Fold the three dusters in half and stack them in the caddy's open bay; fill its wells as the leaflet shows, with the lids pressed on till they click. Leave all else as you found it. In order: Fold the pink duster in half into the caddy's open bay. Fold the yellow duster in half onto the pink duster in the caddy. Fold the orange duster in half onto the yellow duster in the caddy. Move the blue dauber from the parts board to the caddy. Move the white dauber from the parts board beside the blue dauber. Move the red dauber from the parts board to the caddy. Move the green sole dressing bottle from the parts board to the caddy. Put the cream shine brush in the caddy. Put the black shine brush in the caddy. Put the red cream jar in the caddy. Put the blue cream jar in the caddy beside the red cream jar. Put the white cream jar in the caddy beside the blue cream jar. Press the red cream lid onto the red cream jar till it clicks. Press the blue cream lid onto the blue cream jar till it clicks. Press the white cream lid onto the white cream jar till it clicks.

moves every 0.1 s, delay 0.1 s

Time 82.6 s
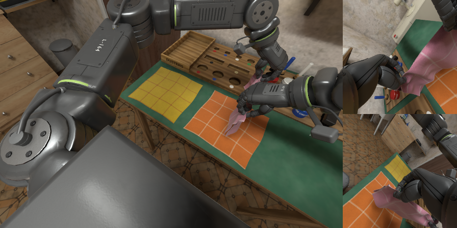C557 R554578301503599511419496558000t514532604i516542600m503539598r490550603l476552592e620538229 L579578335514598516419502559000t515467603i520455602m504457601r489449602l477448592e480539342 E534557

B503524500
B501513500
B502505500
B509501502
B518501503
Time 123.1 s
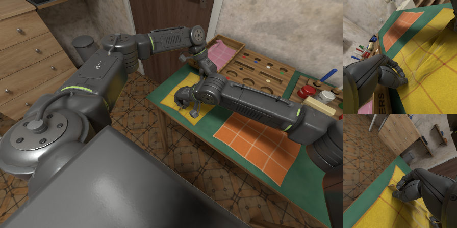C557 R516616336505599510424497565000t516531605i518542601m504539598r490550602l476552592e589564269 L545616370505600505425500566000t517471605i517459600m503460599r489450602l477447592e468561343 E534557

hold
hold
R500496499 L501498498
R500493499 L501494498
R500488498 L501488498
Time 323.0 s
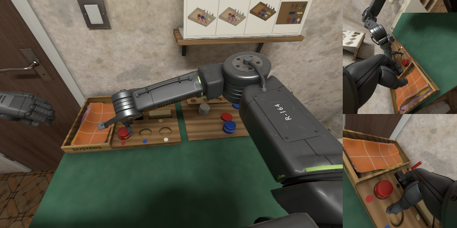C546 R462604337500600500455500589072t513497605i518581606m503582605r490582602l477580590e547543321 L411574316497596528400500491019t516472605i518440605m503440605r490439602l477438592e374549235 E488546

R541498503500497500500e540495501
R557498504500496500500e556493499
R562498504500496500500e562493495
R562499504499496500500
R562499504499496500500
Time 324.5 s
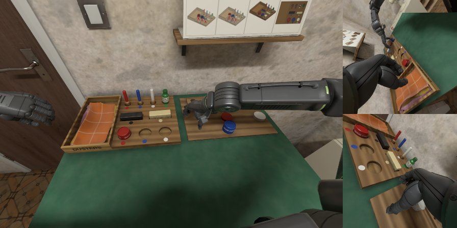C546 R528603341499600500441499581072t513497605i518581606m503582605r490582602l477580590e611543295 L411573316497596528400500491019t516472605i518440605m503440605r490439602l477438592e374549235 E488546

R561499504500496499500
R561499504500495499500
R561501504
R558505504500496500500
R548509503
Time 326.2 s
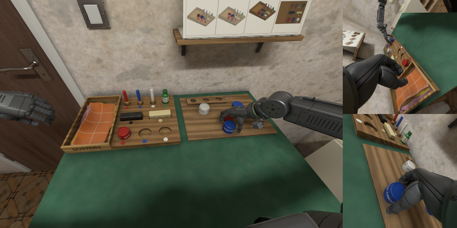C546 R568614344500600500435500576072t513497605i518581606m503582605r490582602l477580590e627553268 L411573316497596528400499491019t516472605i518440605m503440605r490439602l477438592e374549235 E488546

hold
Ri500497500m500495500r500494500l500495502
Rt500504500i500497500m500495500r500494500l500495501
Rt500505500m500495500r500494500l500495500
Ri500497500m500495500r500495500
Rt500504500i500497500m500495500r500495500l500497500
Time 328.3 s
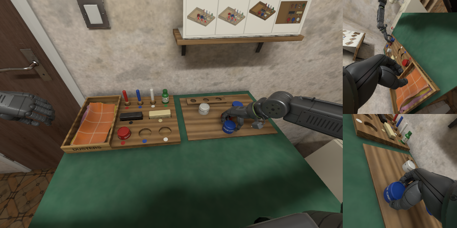C546 R568614344500600500435500576044t513510604i518568605m503566605r490562602l477563592e627553268 L411573316497596528400499491019t516472605i518440605m503440605r490439602l477438592e374549235 E488546

Ri499485498m501491499r500497500l500498500
hold
hold
R500493499
R497487499
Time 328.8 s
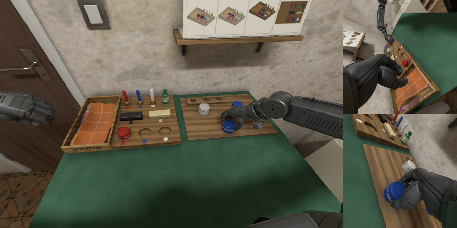C546 R568614344500600500435500576043t513511604i518568605m503566606r490559602l477561592e627553268 L411573316497596528400499491019t516472605i518440605m503440605r490439602l477438592e374549235 E488546

R485478498500501499500
R469473497500502499500
R455477496500503499500e489487525
R446485495501504500500e485483533
R442493494501504500500e481484539
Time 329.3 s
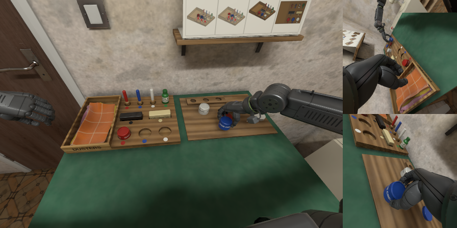C546 R558606343501600500436501577043t513511604i518567605m503566606r490559602l477561592e624550275 L411573316497596528400499491019t516472605i518440605m503440605r490439602l477438592e374549235 E488546

R441497493500504500500e474485544
R441498493500504501500e470487545
R442498493500504501500
R442498493500504501500
R442498493500504501500
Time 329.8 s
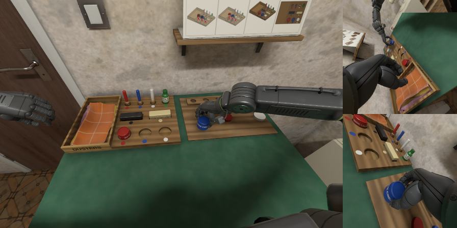C546 R536605342501600500441501580043t513511604i518567605m503566606r490559602l477561592e615545290 L411573316497596528400499491019t516472605i518440605m503440605r490439602l477438592e374549235 E488546

R441498494500504501500
R441499494501504501500e450494540
R441499494501504500500t502522496e447492537
R442499494501504500500e444493533
R442500494500504500500
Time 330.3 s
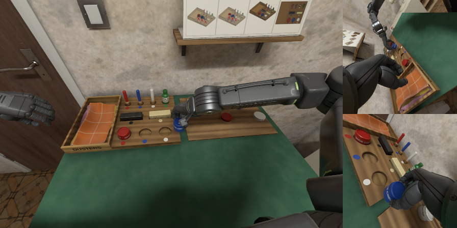C546 R508605340501600500446500584043t513511604i518567605m503566606r490559602l477561592e592541310 L411574316497596528400499491019t516472605i518440605m503440605r490439602l477438592e374549235 E488546

R442501494500505501500
R442504494500504501500
R444506494501504501500e441504516
R454508495e450506511
R466507496
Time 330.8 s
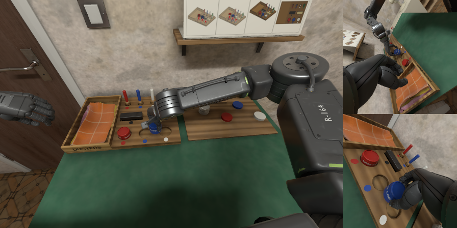C546 R484606338501600500451501587043t513511604i518567605m503565606r490559602l477561592e567542320 L411573316497596528400499491019t516472605i518440605m503440605r490439602l477438592e374549235 E488546

R482505497
hold
R499500499
hold
hold
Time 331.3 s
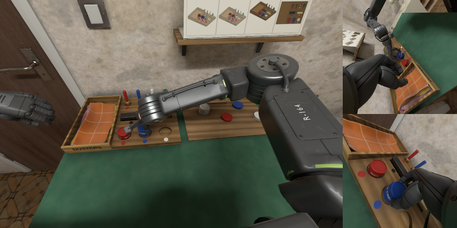C546 R477608338500600500452500588043t513511604i518567605m503565606r490559602l477561592e562544320 L411573316497596528400499491019t516472605i518440605m503440605r490439602l477438592e374549235 E488546

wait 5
R502499499
hold
hold
hold
hold
R502502500
R502504499499500500500
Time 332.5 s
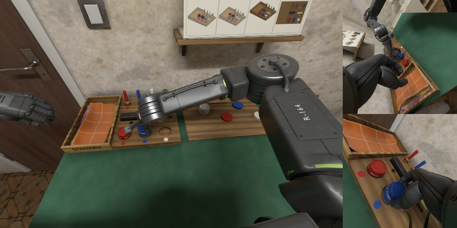C546 R477608338500600500452500588043t513511604i518567605m503565606r490559602l477561592e562544320 L411573316497596528400499491019t516472605i518440605m503440605r490439602l477438592e374549235 E488546

R502506499
R502506499
R502506499
R501507499
R501507499
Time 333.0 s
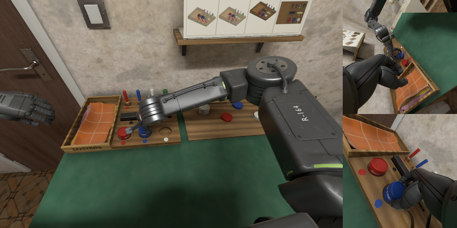C546 R478611337500600499452501588043t513511604i518567605m503565606r490559602l477561592e563546321 L411573316497596528400499491019t516472605i518440605m503440605r490439602l477438592e374549235 E488546

R501507499
R501506499
R501505499
hold
R501499499
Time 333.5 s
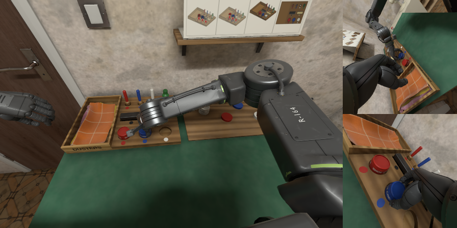C546 R477613337500600500452500588043t513511604i518567605m503565606r490559602l477561592e562547321 L411573316497596528400499491019t516472605i518440605m503440605r490439602l477438592e374549235 E488546

hold
hold
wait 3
Rt500520497i500487499m500492498
Rt500509499i500494499m500496499
Rt500499500i500501500m500501500
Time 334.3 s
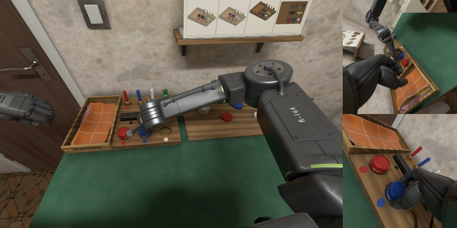C546 R477613337500600499452501588043t513511604i518567606m503565606r490559602l477561592e562547321 L411573316497596528400499491019t516472605i518440605m503440605r490439602l477438592e374549235 E488546

Rr500501500l500501500
Rt500499500i500502500m500502500r500502500l500502500
Rt500499500i500502500m500502500r500503500l500504500
Rt500497500i500504500m500504500r500505500l500505500
Rt500491500i500509500m500510500r500514500l500512500
Rt500488500i500512500m500513500r500516501l500515498
Rt499491500i500508500r500516500
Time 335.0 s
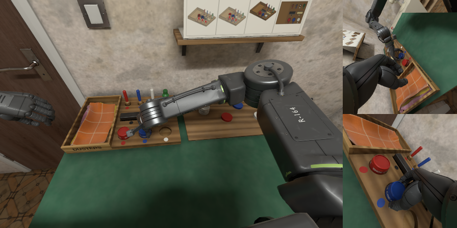C546 R477613337500600499452501588058t513503605i518576606m503573606r490569602l476572592e562547321 L411573316497596528400499491019t516472605i518440605m503440605r490439602l477438592e374549235 E488546

Rl500508497
hold
hold
R501495500
R502488500
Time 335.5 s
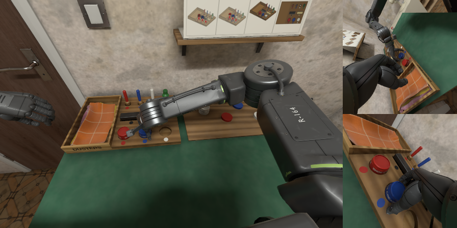C546 R477613337500600499452501588072t512496605i518581606m503581606r490581602l476582589e562547321 L411573316497596528400499491019t516472605i518440605m503440605r490439602l477438592e374549235 E488546

R510478504
R522471510501499501500
R524474511
R517484507
hold
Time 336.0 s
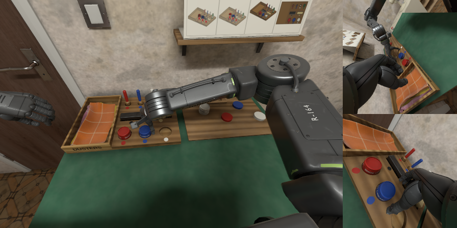C546 R483604340500600500451500587072t512496605i518581606m503581606r490581602l476582589e570543319 L411573316497596528400499491019t516472605i518440605m503440605r490439602l477438592e374549235 E488546

R502498500
hold
hold
R520499509500501500500
R539498519e533498491
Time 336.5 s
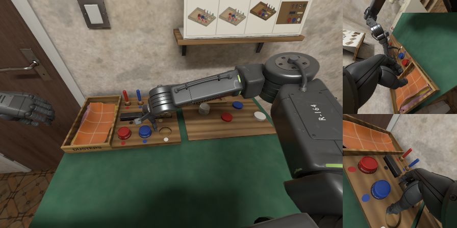C546 R484604341500600500451500587072t512496605i518581606m503581606r490581602l476582589e571542319 L411573316497596528400499491019t516472605i518440605m503440605r490439602l477438592e374549235 E488546

R554498528e546499486
R559498530e549498482
R559498530e547501480
R558498530e543502479
R558497530e538503479
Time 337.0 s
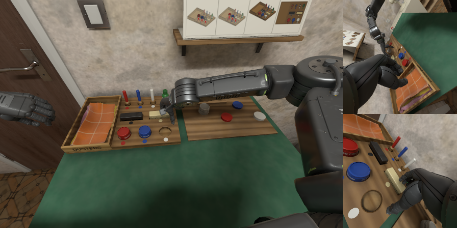C546 R506603352500600500452500587072t512496605i518581606m503581606r490581602l476582589e591542311 L411573316497596528400499491019t516472605i518440605m503440605r490439602l477438592e374549235 E488546

R558498530e534502479
R559498530
R559499530
R558501530
R556504529
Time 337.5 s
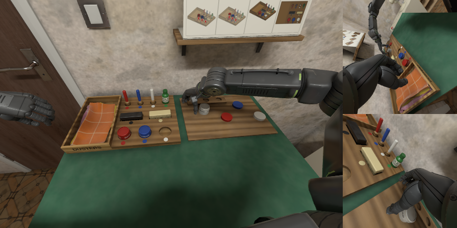C546 R528602363500600500452500587072t512496605i518581606m503581606r490581602l476582589e602543303 L411573316497596528400499491019t516472605i518440605m503440605r490439602l477438592e374549235 E488546

R546508523
R534513516
R519518509
R509522504e498504502
R503523500e496504504
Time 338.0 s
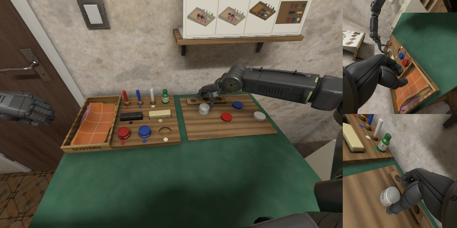C546 R545606372499600500452500588072t512496605i518581606m503581606r490581602l476582589e608547299 L411573316497596528400499491019t516472605i518440605m503440605r490439602l477438592e374549235 E488546

R501520499e496504504
R500513499e497504503
R500507499e498502502
Re498501502
hold
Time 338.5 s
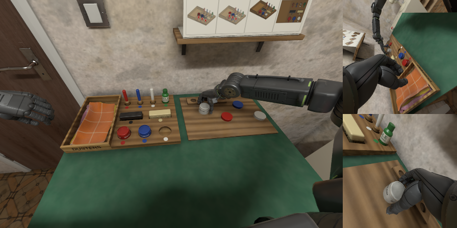C546 R546613373500600500452500588072t512496605i518581606m503581606r490581602l476582589e607548300 L411573316497596528400499491019t516472605i518440605m503440605r490439602l477438592e374549235 E488546

hold
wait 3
R499499498
hold
hold
hold
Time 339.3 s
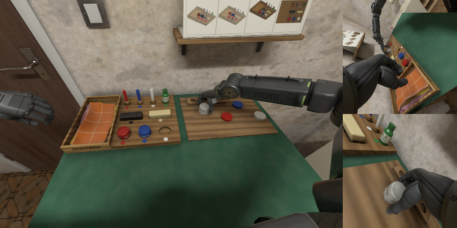C546 R546614372500600500452500588072t512496605i518581606m503581606r490581602l476582589e607548300 L411573316497596528400499491019t516472605i518440605m503440605r490439602l477438592e374549235 E488546

hold
Rt500505500i500496500m500496500r500495500l500496502
hold
Ri500496500m500496500r500495500l500496502
Rt500504500i500496500m500495500r500495500l501496502
Rt500504500i500496500m500495500r500495500l501495501
Rt500504500i500496500m500495500r500495500
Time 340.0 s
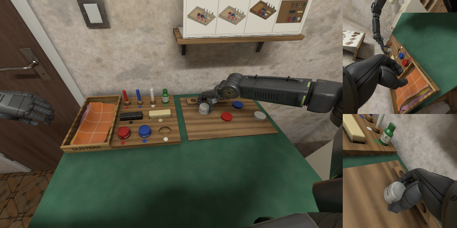C546 R546614372500600500452500588060t513502605i518576606m503576606r490575602l477577591e607548300 L411573316497596528400499491019t516472605i518440605m503440605r490439602l477438592e374549235 E488546

Rt500504500i500496500m500495500r500495500l500494500
Rt500504500i500496500m500495500r500495500l500495500
Rt500504500i500496500m500495500r500495500l500495500
Rt500504500i500496500m500495500r500495500l500495500
Rt500504500i500495500m500495500r500495500l500495500
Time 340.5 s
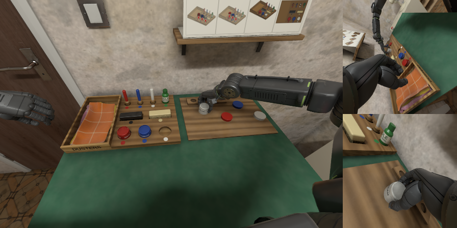C546 R546614372500600500452500588048t513508605i518570606m503568606r490567602l477568592e607548300 L411573316497596528400499491019t516472605i518440605m503440605r490439602l477438592e374549235 E488546

Rt500499500i500495500m500497500r500495500l500495500
Rt500501500i500499500m500499500l500498500
Rt500510499i500497499m500498499
Rt501520498i499494499m500496499
Rt501524496i499490498m500494498
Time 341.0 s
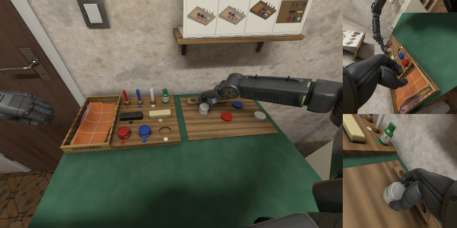C546 R546614372500600500452500588046t513508605i518567606m503566606r490562602l477563592e607548300 L411573316497596528400499491019t516472605i518440605m503440605r490439602l477438592e374549235 E488546

Rt501521497
Rt501521496i500486498m501491498r500498500l500498500
Rm501490498
hold
hold
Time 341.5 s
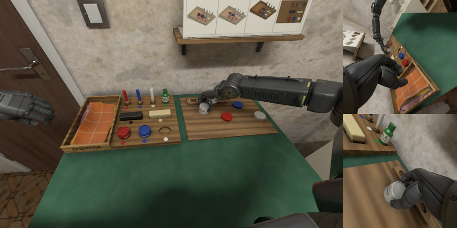C546 R546614372500600500452500588043t513511605i518568605m503566605r490560602l477562592e607548300 L411573316497596528400499491019t516472605i518440605m503440605r490439602l477438592e374549235 E488546

R500494499
R499487498
R490477490
R480471481
R469476471500499500500
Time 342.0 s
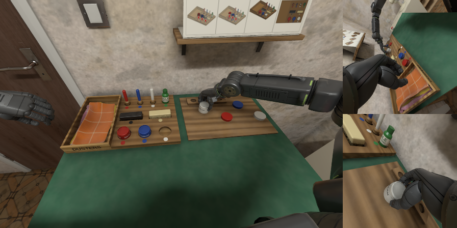C546 R544609371500600500452500588043t512511605i518567605m503566605r490560602l477562592e607546299 L411573316497596528400499491019t516472605i518440605m503440605r490439602l477438592e374549235 E488546

R463484465500498500500
R460493461
R458496460499497500500
R458498459e486494512
R458498459499497500500
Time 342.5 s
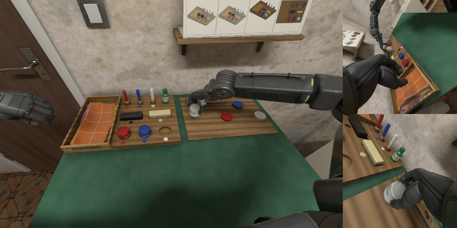C546 R528604357500600500450500586043t513511605i518567605m503566605r490560602l477562592e605544301 L411573316497596528400499491019t516472605i518440605m503440605r490439602l477438592e374549235 E488546

R457499461
R455500464500497500500
R452502470
R451505475500498501500
R458507483e462503521
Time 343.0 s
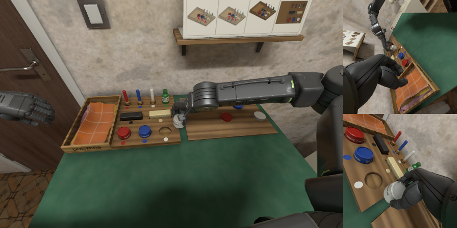C546 R509605343501600500447500585043t513511605i518567605m503566605r490560602l477562592e593544310 L411573316497596528400499491019t516472605i518440605m503440605r490439602l477438592e374549235 E488546

R469509490500499501500e471502515
R483507495
R493504498
Rt502522496m500491498
hold
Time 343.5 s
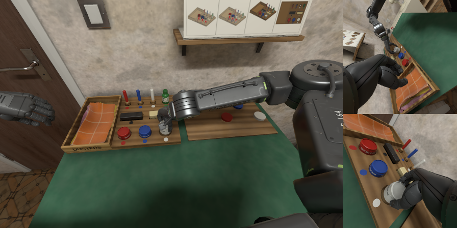C546 R498608339500600500446500584043t513511605i518567605m503566605r490560602l477562592e585544314 L411573316497596528400499491019t516472605i518440605m503440605r490439602l477438592e374549235 E488546

R501499499
hold
hold
R501501499
R501503499
R501505499
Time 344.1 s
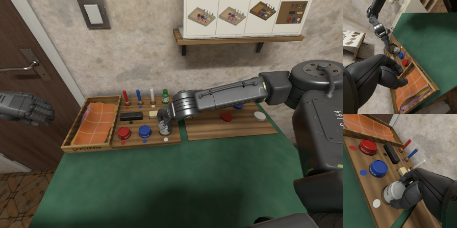C546 R498608339500600500446500584043t513511605i518567605m503566605r490560602l477562592e585545314 L411573316497596528400499491019t516472605i518440605m503440605r490439602l477438592e374549235 E488546

R501506499
R501506499
R501506499
R501507499
R501507499
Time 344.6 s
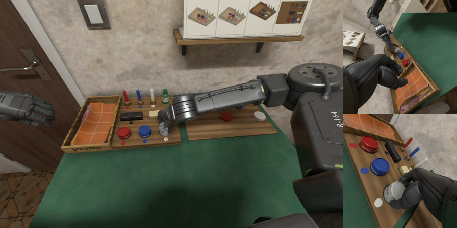C546 R498611339500600500446500584043t513511605i518567605m503566605r490560602l477562592e585547315 L411573316497596528400499491019t516472605i518440605m503440605r490439602l477438592e374549235 E488546

R501507499
R501506499
R501505499
hold
R501499499
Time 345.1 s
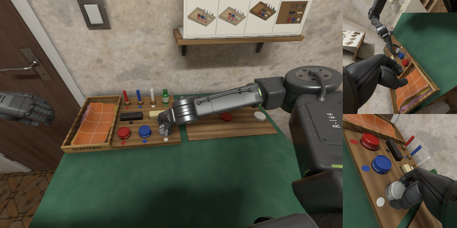C546 R498613339500600500446500584043t513511605i518567605m503566605r490560602l477562592e584548315 L411573316497596528400499491019t516472605i518440605m503440605r490439602l477438592e374549235 E488546

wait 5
Rt501520497i499488499m501492499
Rt501509499i499495499m501497499
Rt500499500i500501500m500501500
Rt500499500r500501500l500501500
Rt500498500i500502500m500501500r500502500l500502500
Rt500498500i500502500m500502500r500504500l500504500
Rt500497500i500504500m500504500r500505500l500505500
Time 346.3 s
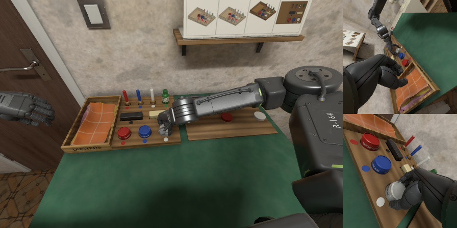C546 R498613339500600500446500584047t513509605i518569605m503568606r490560602l477562592e585548315 L411573316497596528400499491019t516472605i518440605m503440605r490439602l477438592e374549235 E488546

Rt500492500i500509500m500510500r500514500l500512500
Rt500489500i500512500m500513500r500518500l500515498
Ri500508500r500516500
Rl500507497
hold
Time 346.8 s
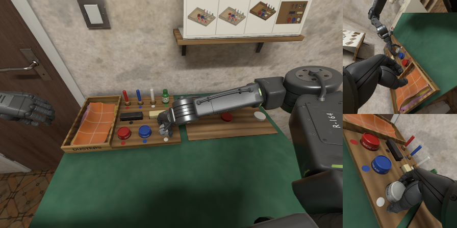C546 R498613339500600500446500584071t513497605i518581605m503581606r490580602l477579590e585548315 L411573316497596528400499491019t516472605i518440605m503440605r490439602l477438592e374549235 E488546

hold
R501495499
R502488500
R511479503
R523473508500501500500
R526477508500502500500
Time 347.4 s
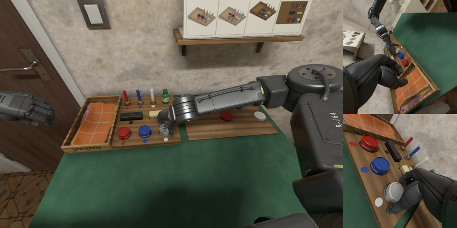C546 R500609340500600500446500584072t513496605i518581605m503582606r490582602l477579590e588545313 L411573316497596528400500491019t516472605i518440605m503440605r490439602l477438592e374549235 E488546

R518485505
hold
hold
hold
R501500499
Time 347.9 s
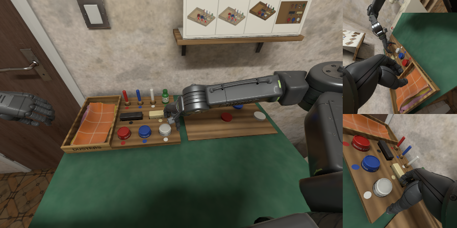C546 R505604342500600500447500585072t513496605i518581605m503582606r490582602l477579590e592544311 L411573316497596528400499491019t516472605i518440605m503440605r490439602l477438592e374549235 E488546

hold
hold
R502500500
R502500500
hold
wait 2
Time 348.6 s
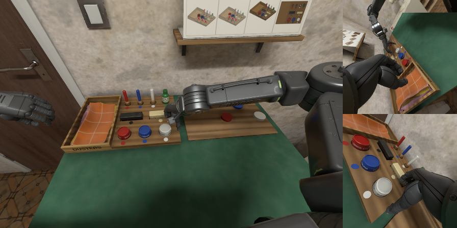C546 R506604342500600500447500585072t513496605i518581605m503582606r490582602l477579590e592544311 L411573316497596528400499491019t516472605i518440605m503440605r490439602l477438592e374549235 E488546

R520500505500501500500
R540500511500502500500e532500480
R557501517500503500500e543500471
R562501518
R563501519501503500500
R563501519
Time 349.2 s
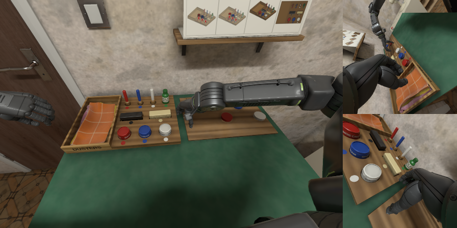C546 R521605346500600500449500586072t513496605i518581605m503582606r490582602l477579590e603544303 L411573316497596528400499491019t516472605i518440605m503440605r490439602l477438592e374549235 E488546

R563501519500503500500
R563501519
R562502519500503499500
R562503519
R560508519500503499500
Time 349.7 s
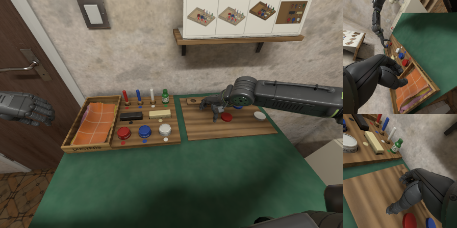C546 R550606355500600500453500588072t513496605i518581605m503582606r490582602l477579590e619549285 L411573316497596528400499491019t516472605i518440605m503440605r490439602l477438592e374549235 E488546

R557514517500502500500e511505481
R547518514e507503488
R535518510
R519519505
R509519501
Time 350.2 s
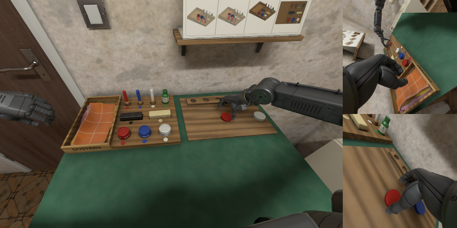C546 R570612361500600500454500589072t513496605i518581605m503582606r490582602l477579590e622551280 L411573316497596528400499491019t516472605i518440605m503440605r490439602l477438592e373549235 E488546

R502514500
R500507499
hold
hold
hold
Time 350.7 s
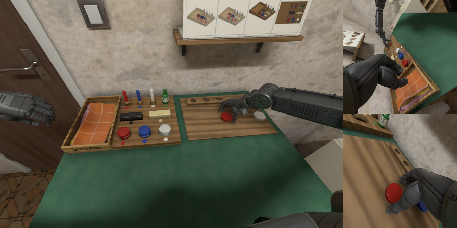C546 R571617361500600500455500589072t513496605i518581605m503582606r490582602l477579590e621551281 L411573316497596528400499491019t516472605i518440605m503440605r490439602l477438592e374549235 E488546

hold
hold
R499499499
hold
hold
R499499499
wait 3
R500500500
R501501500
R501502500
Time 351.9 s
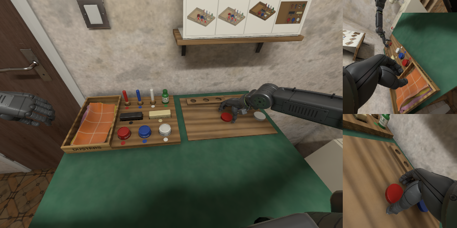C546 R571617361500600500455500589072t513496605i518581605m503582606r490582602l477579590e621551281 L411573316497596528400499491019t516472605i518440605m503440605r490439602l477438592e374549235 E488546

R501503499
R500503499
R500503499
R500503499
R500503499
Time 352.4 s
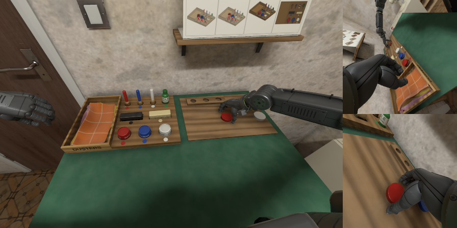C546 R571618361500600500455500589072t513496605i518581605m503582606r490582602l477579590e621552281 L411573316497596528400499491019t516472605i518440605m503440605r490439602l477438592e374549235 E488546

R500503499
R500503499
hold
R500499499m501500500
hold
hold
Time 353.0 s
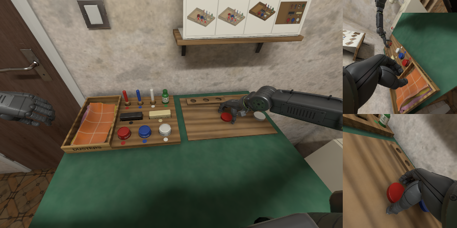C546 R571619362500600500455500589072t513496605i518581605m503582605r490582602l477579590e621552281 L411573316497596528400499491019t516472605i518440605m503440605r490439602l477438592e374549235 E488546

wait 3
Rt500503500i500497500m500497500r500497500l500496502
Rt500504500i500495500m500495500r500496500l500494502
R501500499t500504500i500495500r500496500
Rt500504500i500495500m500495500r500496500l500495500
Rt500504500i500495500m500495500r500496500l500496500
